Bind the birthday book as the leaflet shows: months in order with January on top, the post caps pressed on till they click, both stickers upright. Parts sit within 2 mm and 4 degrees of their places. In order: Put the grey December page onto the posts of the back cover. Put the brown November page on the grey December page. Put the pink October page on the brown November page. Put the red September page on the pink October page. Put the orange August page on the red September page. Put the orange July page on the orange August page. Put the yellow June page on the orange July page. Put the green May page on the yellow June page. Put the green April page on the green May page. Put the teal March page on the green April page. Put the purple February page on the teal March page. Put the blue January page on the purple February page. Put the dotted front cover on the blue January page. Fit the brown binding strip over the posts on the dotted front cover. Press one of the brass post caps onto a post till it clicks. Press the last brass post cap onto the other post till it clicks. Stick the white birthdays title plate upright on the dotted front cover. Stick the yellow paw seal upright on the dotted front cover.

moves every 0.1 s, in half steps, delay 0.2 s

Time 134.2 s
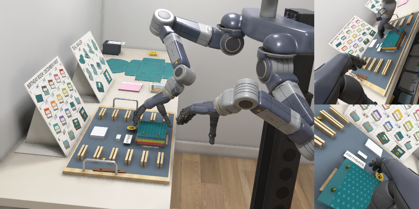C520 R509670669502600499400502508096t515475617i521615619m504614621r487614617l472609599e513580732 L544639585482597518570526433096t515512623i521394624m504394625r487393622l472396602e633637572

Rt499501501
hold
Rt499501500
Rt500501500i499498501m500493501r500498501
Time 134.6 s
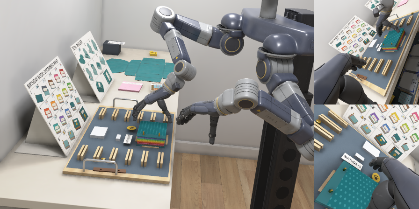C520 R509667669502600499400502508096t516477618i521616618m504616620r487617616l472613596e514578733 L544639585482597518570526433096t515512623i521394624m504394625r487393622l472396602e633637571

Rt500504502i497495503m500467499r500481503l501492505
Rt500507504i495492504m501442482r501442493l503463511
Rt500510505i495492504m502440463r502428463l506433493
Rt500508504i497494503m502462457r502449451l506437462
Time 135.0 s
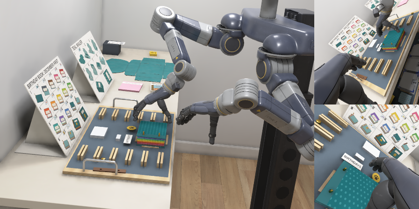C520 R509667669502600499400502507096t515478618i520614619m504605621r487612617l472612597e514578733 L544639585482597518570526433096t515512623i521394624m504394625r487393622l472396602e633637571

Rt500504502r501482461l504466456
Rr501497483
Rr501499495l500500493
R500498500500498502500t500504501i500496501r501499497l501500496 L504498498
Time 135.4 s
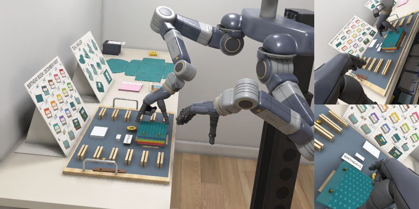C520 R509667669502600499400502508072t515488623i515606624m506544576r489541570l478539566e514578733 L544639585482597518570526433096t515512623i521394624m504394625r487393622l472396602e633637571

R494496492506486504500t500512501i500489501 L519498479
R491496479514474509500t500510501i500488501 L535498458
R486500465515470511500t500511499i500486495 L543500450e524492505
R483506455513468511500t500510494i500486487 L543500448e524490503
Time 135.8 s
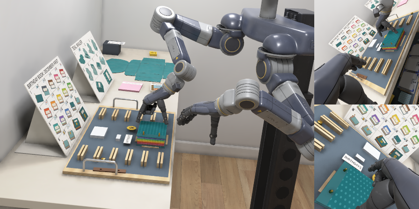C520 R508667668500600502400500500060t515496624i515597625m506543574r490540566l479539560e514578731 L547639582482597518570526433096t515512623i521394624m504394625r487393622l472396602e635636572

R483508445513468513500t500512487i501487483e505504448 L543500448e516488501
R484510437513468513500t501512484i501490488e507506440 L539498452e514490501
R486508427513468513500t501510488i501490495e510510438 L524498471e508492498
R489506421511468513500t501511494i500497499e512514439
